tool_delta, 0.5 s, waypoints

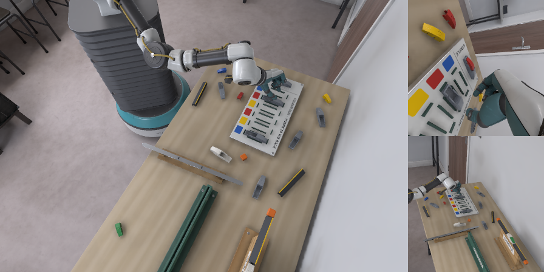R 257 755 567, 55 78 -30, 48 0 88, 15, tips 15 25 124, 15 68 125, 6 43 73, -10 40 64, -21 39 58. Base. Camera 825, -3 89 45, 100 4 0

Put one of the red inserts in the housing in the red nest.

R540499467544498552503t500498500i500502500m500500501r500500502l500500500 B500500500
